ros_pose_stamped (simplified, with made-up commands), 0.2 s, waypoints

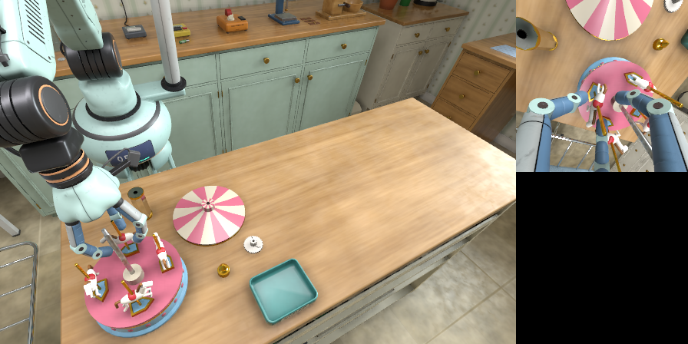R 507 -34 111, 14 12 -98, 99 -1 14, 44, tips 0 -30 146, 26 15 146, -26 15 146. Base. Camera 842 59 548, -62 33 -71, 45 89 3
pose: {position: {x: 0.5067, y: -0.0337, z: 0.1113}, orientation: {x: 0.705, y: 0.703, z: 0.091, w: 0.009}}
gripper: {position: 0.0439}
thumb: {thumb_x: 0.0000, thumb_y: -0.0304, thumb_z: 0.1463}
index: {index_x: 0.0256, index_y: 0.0148, index_z: 0.1461}
middle: {middle_x: -0.0261, middle_y: 0.0148, middle_z: 0.1464}
base: {forward: 0.0000, left: 0.0000, turn_left: 0.000}

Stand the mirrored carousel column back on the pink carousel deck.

pose: {position: {x: 0.5057, y: -0.0336, z: 0.1513}, orientation: {x: 0.705, y: 0.703, z: 0.091, w: 0.009}}
gripper: {position: 0.0459}
thumb: {thumb_x: 0.0000, thumb_y: -0.0313, thumb_z: 0.1460}
index: {index_x: 0.0264, index_y: 0.0151, index_z: 0.1461}
middle: {middle_x: -0.0272, middle_y: 0.0156, middle_z: 0.1463}
base: {forward: -0.0001, left: 0.0002, turn_left: 0.000}
